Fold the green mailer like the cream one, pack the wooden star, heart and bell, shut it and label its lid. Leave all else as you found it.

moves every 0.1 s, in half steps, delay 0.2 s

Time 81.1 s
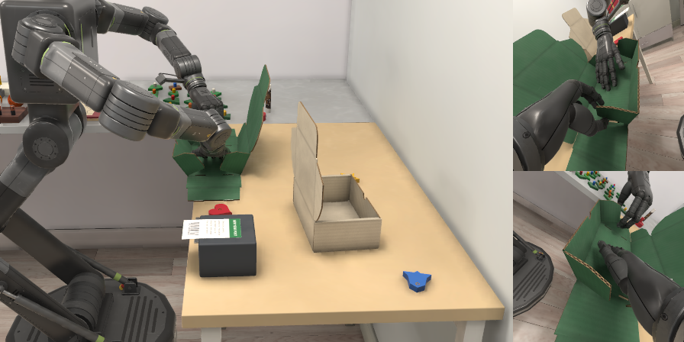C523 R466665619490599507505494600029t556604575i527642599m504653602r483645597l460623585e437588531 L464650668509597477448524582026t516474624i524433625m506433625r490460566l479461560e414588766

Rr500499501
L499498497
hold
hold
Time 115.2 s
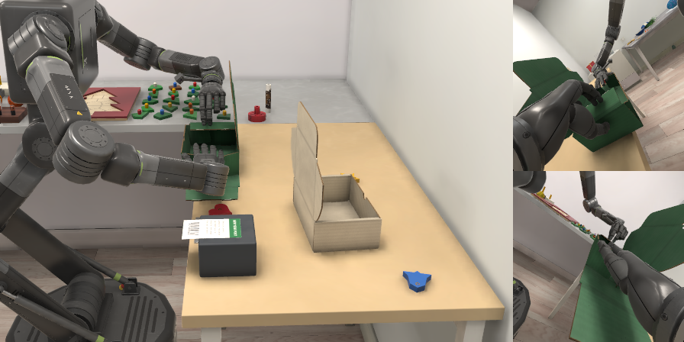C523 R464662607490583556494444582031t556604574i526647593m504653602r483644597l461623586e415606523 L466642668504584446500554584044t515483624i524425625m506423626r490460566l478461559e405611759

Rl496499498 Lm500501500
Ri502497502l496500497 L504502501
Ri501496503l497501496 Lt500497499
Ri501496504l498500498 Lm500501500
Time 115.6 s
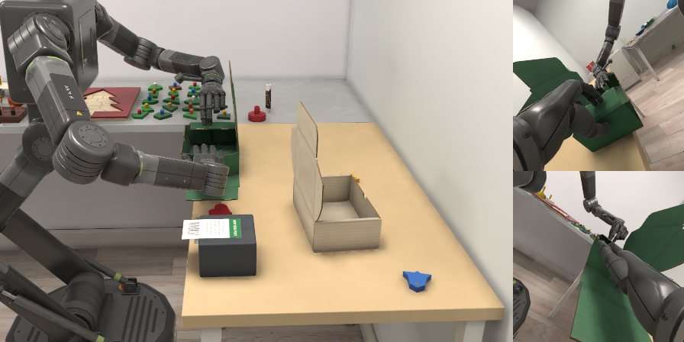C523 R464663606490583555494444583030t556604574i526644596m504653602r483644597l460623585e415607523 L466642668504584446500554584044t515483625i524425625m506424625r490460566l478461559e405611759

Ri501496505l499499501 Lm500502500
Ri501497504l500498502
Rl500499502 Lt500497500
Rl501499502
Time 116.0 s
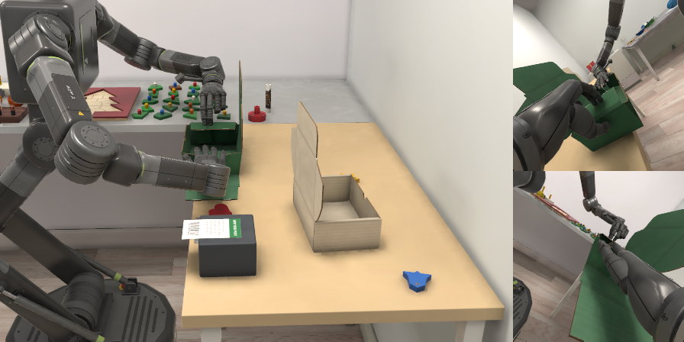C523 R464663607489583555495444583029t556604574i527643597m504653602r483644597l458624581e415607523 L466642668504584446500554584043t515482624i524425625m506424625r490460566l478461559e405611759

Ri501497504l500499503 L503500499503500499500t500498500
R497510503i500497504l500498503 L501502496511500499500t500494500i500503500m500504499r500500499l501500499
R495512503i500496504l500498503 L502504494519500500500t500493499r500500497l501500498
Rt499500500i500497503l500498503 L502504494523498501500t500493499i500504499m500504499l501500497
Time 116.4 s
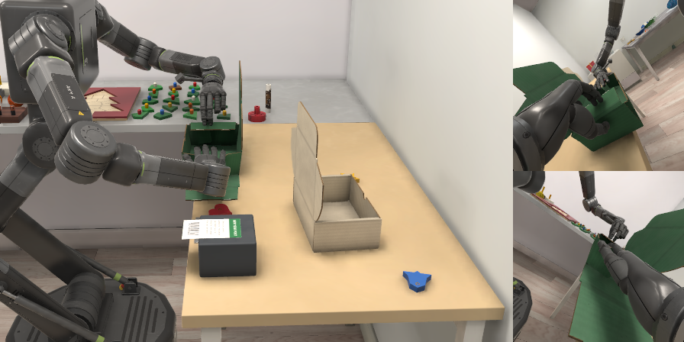C523 R464663607489583555495444583029t556604574i527642597m504653602r483644597l459624582e415607523 L466642668504584447500554584043t515482624i524425625m506424625r490460566l478461559e405611759

R496514501i501497503l500498503 L502506492523498501500t500492499r500500497e525476502
Ri501498503 L501506492523498501500l500499498
Rt499501501l499496505 L500508494523500501500r500499498
Rt500501500l499497503 L500508494523500501500r500499498l500499499
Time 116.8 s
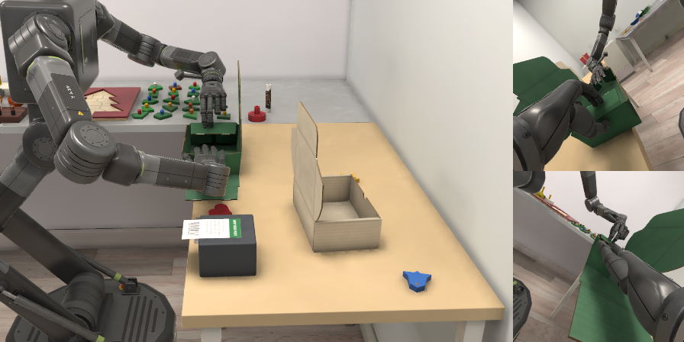C523 R464663607489583555495444583029t556604574i526641599m504653602r483644597l460624583e415607523 L466643668505591460499540592037t515480624i524428625m507427625r490460563l479461556e410606760

Rt501500500i502499502l499497503 L500510494525500502500t500495499r500499498l500499499
Rt499500500l499497503 L501514492527500502500l500500499
Rt500499500i502499502l499499502 L501516492525498502500r500499498l500500499
Rt499500500i502498502 Ll500500498
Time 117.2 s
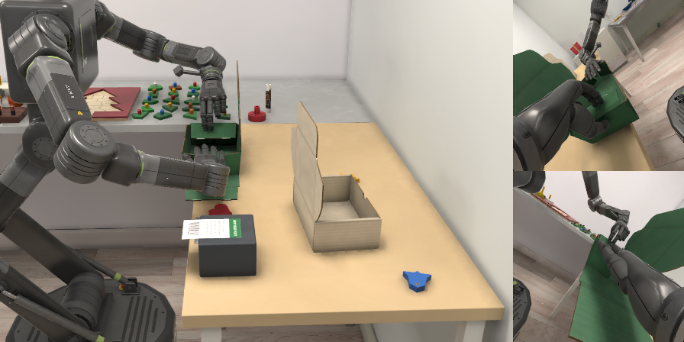C523 R464663607489583555495444583029t556604574i526643597m504653602r483644597l460622585e415607523 L466644667505596472498528596035t515478624i524429624m507428624r490459561l479460555e413604759

Ri502498502 L499508496506500500500i500500501r500499498
Ri501496504l499497503 Lt500495500
Ll500499499
Rt499500500l498497503 L501504498t500496500
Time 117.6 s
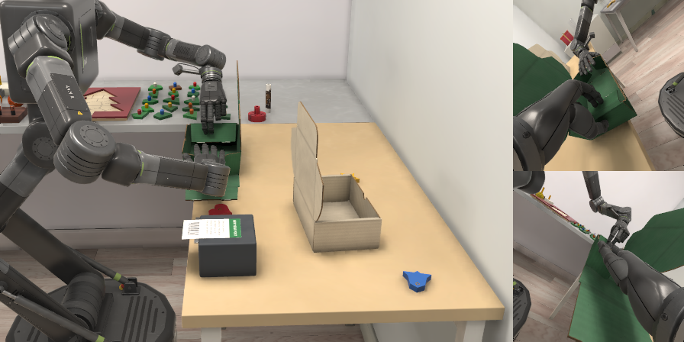C523 R464662607489582556495444583030t556603574i527644596m504653602r483644597l460623585e415607523 L466646667505598483498517599035t515478624i524429625m507428624r490458559l478459553e417603757

Rt499500501i501500499
Rt496502501i500501499 Lt500497499i500499500l501500500
Rt495502501i500502498 Lt500498500i500498500m500499501r500500501l501501501
Rt497501501i500502497 Lt500499500r500501502l501501502
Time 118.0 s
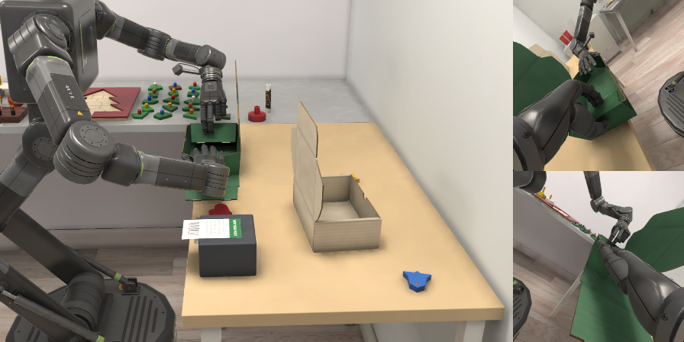C523 R464663606489583555494444583029t558603574i527640601m504653602r483644597l460623585e415607523 L466646667505599484498516599035t515479624i524429625m507428624r490458558l478459552e417603757

R499512504t499500500i500501498 Lr500501503l500501503
Ri500501497
Ri500502496 L500504500t501497500r500501502
Rt496501501i501502496 L501510498508500502500t501492499i500503500m500502499
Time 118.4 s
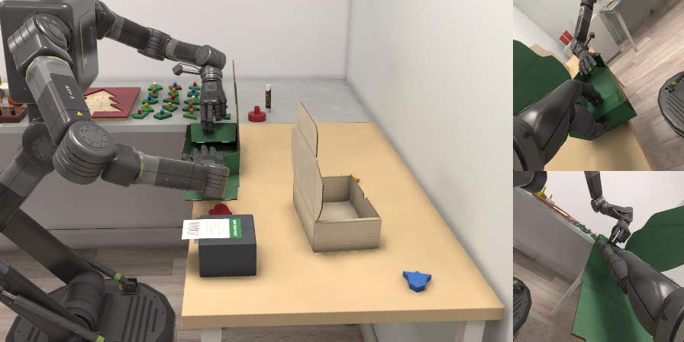C523 R464663606489583555494444583029t557603574i527641600m504653602r483644597l460623585e415607523 L466646667505599484498517599038t515480624i524427625m507427625r490459560l479460554e417603757

Rt497501501i501502495 L501516498516500503500t501487497i499505499m500505498r500499498l501500498
R501508504t497501501i501503494 L499522496525500502500t501482496i499507499m499507498r500500497l501499498
R501506504t496501501i501503494 L500526494531500502500t502481496i499507499m499507498r500500497l501499498
R501502503t498501501i501501496l499497503 L500528494531500502500t502482496i499506499r499499498l500499498
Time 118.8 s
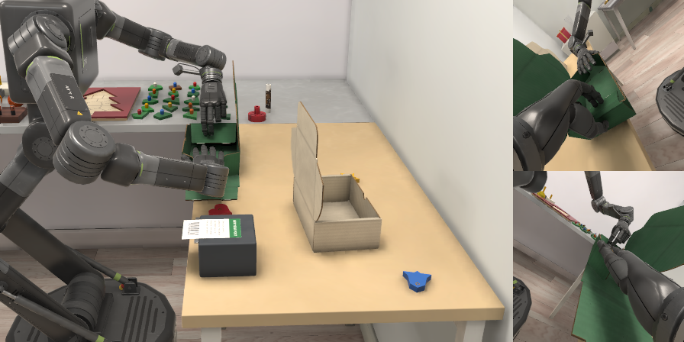C523 R464663606490583555494444583030t557604574i527643598m504653602r483644597l460623585e415607523 L466647667504599490498510599033t515477623i523430625m507429624r490459560l479460554e420602756

R502500501t497501500i501501497 L501528492531498502500t502480495i499507498m500507499
R504498501t498501500l499498503 L500528494527498500500t502480494i500507498r500499499
R504494501t496502500i500501500l499498503 L499528496525500502500t502480494i500507499m500506499r500499499
R503494503t497501500i499499503l500499502 L498524499518500502500t502479494m500505499
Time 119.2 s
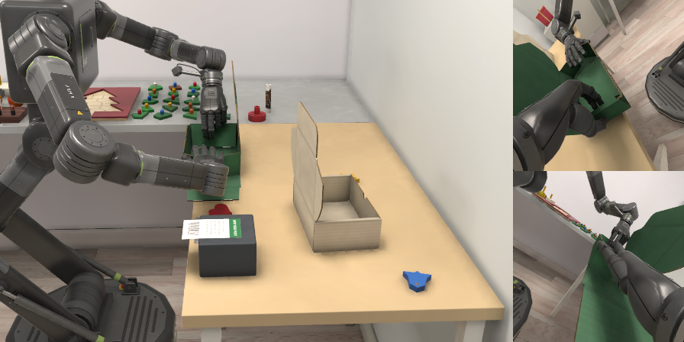C523 R464663607489583555494445583031t557603575i527645592m504653602r483644597l460621586e415606523 L467651668504600507497493600020t515471623i522436624m506436622r490458558l479459552e424601752

R504494501t497501500i499498504l500497503 L497522503512500502500t502478493i499505500m500505499
Rt499501499i499498504l500499500 L496518505t502476492i499506499m500506499
R502498501t498501499i500498504l500500499 L498518508t503475491i499508498m500508498r500500499
Rl500502498 L497518510t503474490i499509497m500508497l500500499
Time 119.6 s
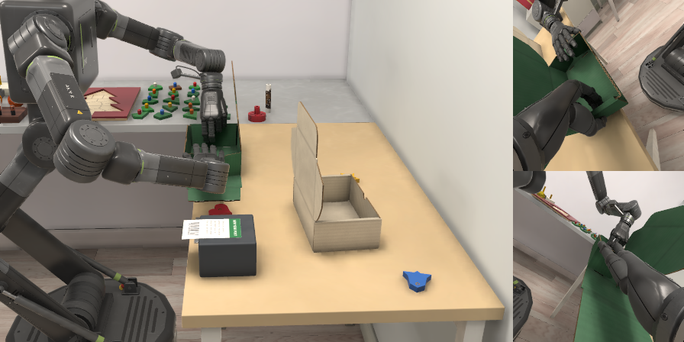C523 R464662607489583554495445583030t555604575i527644594m504653602r483644597l460621588e415606523 L467653668504598520496480598014t515469623i523440623m506440622r490457557l478459552e428601749

Ri500500501l500502498 L497516510t503474490
Rt499500500l500502498 L497516510
L497518510
Rt498501500i500500499 L497518510
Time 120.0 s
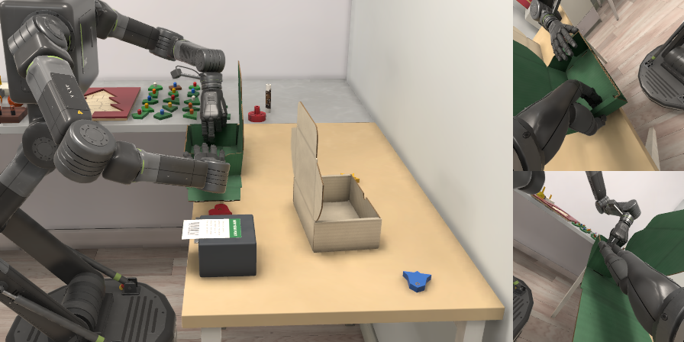C523 R464662607488583554495445584029t554604574i527643597m504653602r483644597l460622586e415606523 L467653668504598520496480598010t515466622i523441623m506441622r490457556l478459551e428601749

Ri500501499 L497518510
Ri499500500 L497516510505500504500
Rt501500500i500499501 L496516511508500502500
L496516511510500503500
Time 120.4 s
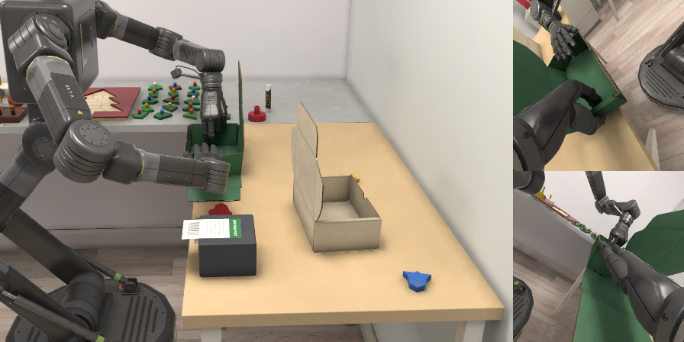C523 R464662606488583554495445584030t553605574i527645595m504653602r483644597l460623585e415606523 L467653669504598520497480598009t515465622i523441623m506440622r490457556l478459551e428601749

Rt501499500i500499501 L496516511510500501500
Rt501499500
L496516511506500502500
Rl501500500
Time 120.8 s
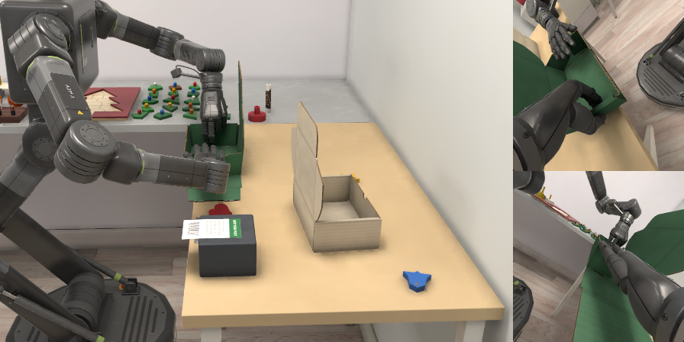C523 R464662606488583554495445584029t554604574i527644597m504653602r483644597l460623585e415606523 L467652669504597524497476597010t515464622i523440623m506439623r490457556l478459551e429600748

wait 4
R499498504
hold
hold
hold
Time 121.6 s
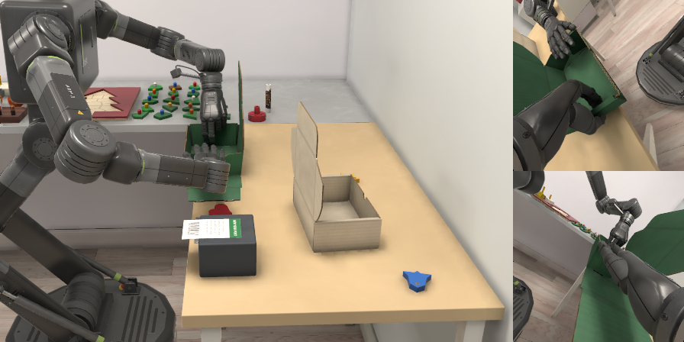C523 R464662607488583554495445584030t556604574i527643597m504653602r483644597l461623585e415606523 L467652669504597524497476597010t515464622i523440623m506439623r490457556l478459551e429600748

L498506508503498505500
L499494502500496506500
L499484502492496506500
L499474502482498503500
Rt502499500 L499474504473500500500t503476490i499513496m499512495e473494531
L499482504465502499500
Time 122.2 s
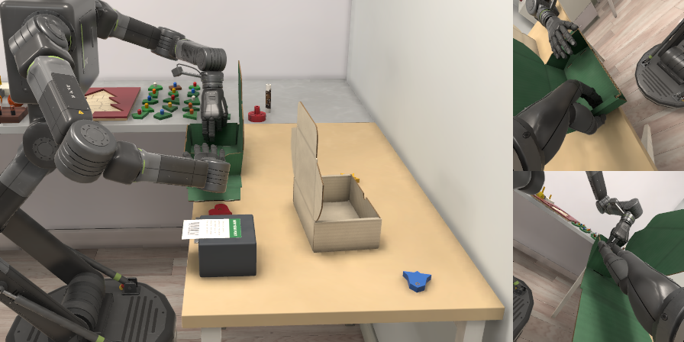C523 R464662607488583554495445584030t556604574i527643597m504653602r483644597l461623585e415606523 L467651669501597523495477597010t515464622i523440624m506439623r490457556l478459551e429600748

R497500501t503499500 L498490506459502497500t503476490i498511496m499510496
Rt499501501 L498496508456500499500t502478491i498509496m500507497
L499502508458498499500t502480492i499507497m500505498
R497500501 L500508506465498499500t501481493i500506498
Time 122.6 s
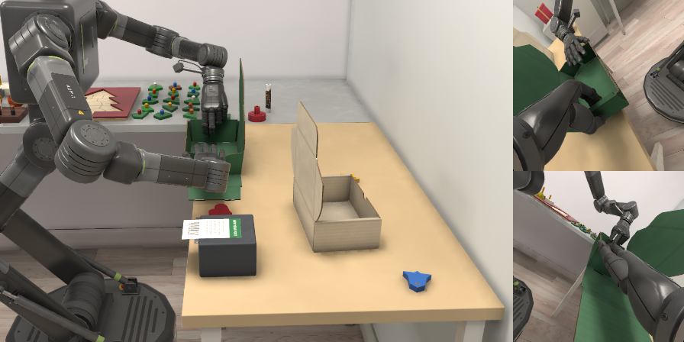C523 R464661607488583554496445584031t558603574i527644596m504653602r483644597l461623585e415606523 L467648669502600499497501600009t516466623i523442624m506442623r490457556l478459551e420601756

R498492499t498501500 L501512504477500501500t501483494i499505498m500504498
R500482494 L499514502488500505500t501484495i499504499r500500499
R507474473492500499500 L500514500496500507500t500485495m500503499
R511474451485500500500t501500500 L498516499500498506500
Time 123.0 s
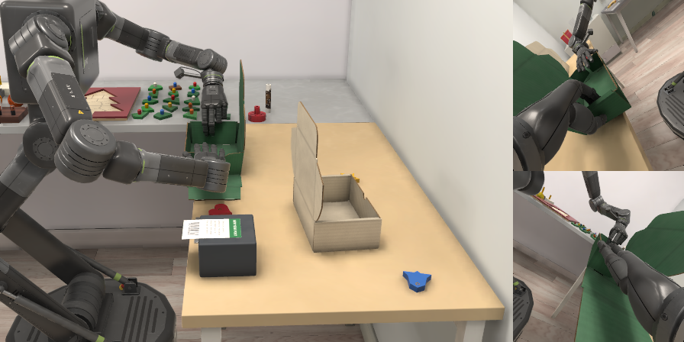C523 R464661607488583554496445584030t556604574i526644596m504653602r483644597l461623585e415605522 L467650669503598480497520598010t516466623i523442624m506442623r490457557l478459551e415604758

R518474438480500498500 L499522502502498507500t500487495
R518476438479500500500e499456479 L501526503501500509500t500490497i500504499m500502499
R520474439479500500500t499500500 L501526504t500496499i500501500m500501500
R518478443479500500500t498501500 L501526504501500511500t500499500i500499500m500499500r500500501
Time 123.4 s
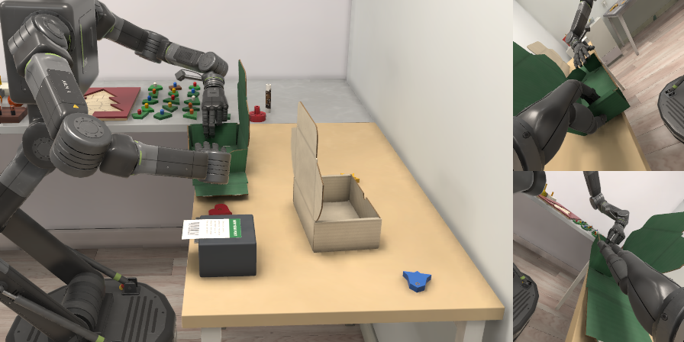C523 R466657599488587547495452588030t557603574i527643597m504653602r483644597l461623585e414600519 L467651669501598479496521598010t516466623i523441624m506442624r490456555l478459551e415605758

R515484461485500500500 L501528504t500500499i500498500m500498500
Rt500501500 L500530506
Rt501500500
hold
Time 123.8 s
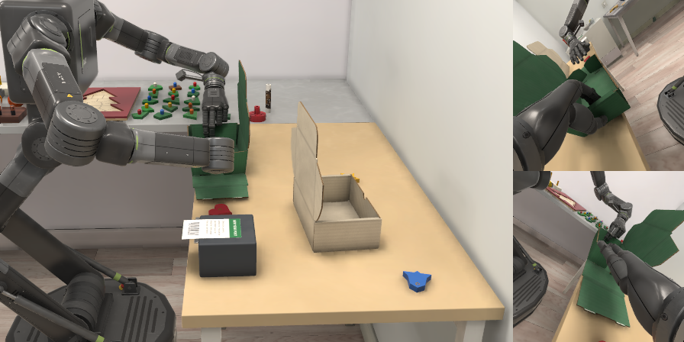C523 R468653587489593536495464593029t556604574i527643597m504653602r483644597l461623585e414593516 L467651668500598479496521598016t515469624i523438625m506439624r490456554l478459551e415605757

Rt501499500 Lt501498500
Rt499500500 Lt501497500
hold
Lr500499502
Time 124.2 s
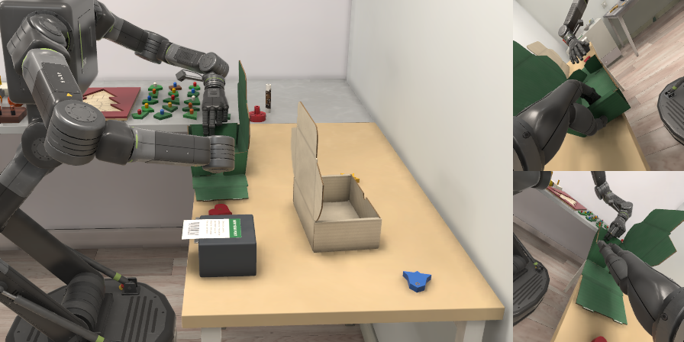C523 R468653587489593535495464593030t557603574i527643597m504653602r483644597l461623585e414593516 L467651668500598478496522598016t516470624i523438625m506439624r490456554l478459551e415605757

Li499501499
R508500502 Lt500496499r499499502
hold
Lr499500502
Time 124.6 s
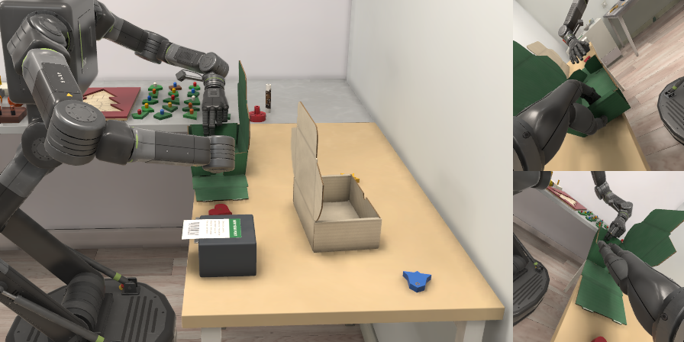C523 R469653587489593535495464593030t556604574i527643597m504653602r483644597l461623585e414594516 L467651668500598478496522598016t516469624i523438624m506439624r490456555l478459551e415605757

R503500503 Lt501496499
Li500502500m500501499r500500503
hold
R506506514506498500500 L500526506t500490498m500503500r500503511l501502508
R513516538518494497500 L500520506501496509500t501480493i500507497m499508497r500503508l501502506
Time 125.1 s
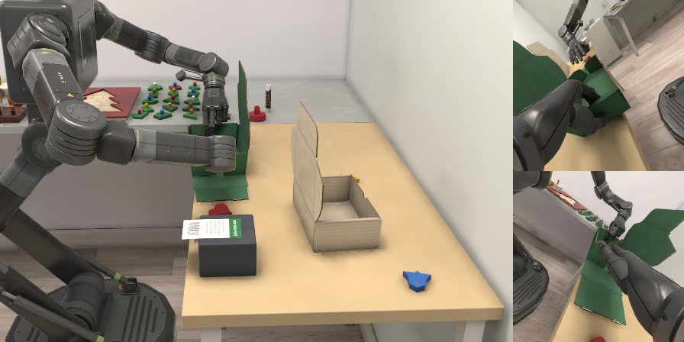C523 R469653588489593535495464593030t556604574i527643597m504653602r483644597l461623585e415594516 L467651668500598478496522598016t516469624i523438625m506439624r490456555l478459551e415605757

R518526561527492496500 L501514504502494507500t503472489i499512496m499512495r500501504l501500502
R520530569532490493500 L499510502504494506500t503474489r500499500l501499498
R515528566527494494500 L500504500505494504500t503474488i498512496m500513494r500499499
R506524554516496497500e519532531 L500496500504494501500t503473488r500500499l500499498
